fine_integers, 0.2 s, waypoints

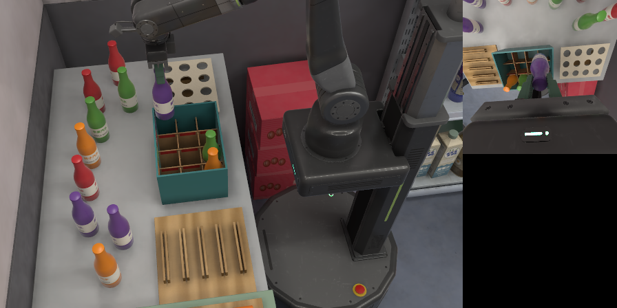R 504 -109 305, 1 0 -100, 1 -100 0, 27. Base. Camera 453 873 1238, -8 -60 -79, -99 14 0
50361,-10852,30515,31408,156,138,2720,0,0,0

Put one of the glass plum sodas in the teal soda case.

45259,-11986,30560,31403,147,80,0,-18,-9,0
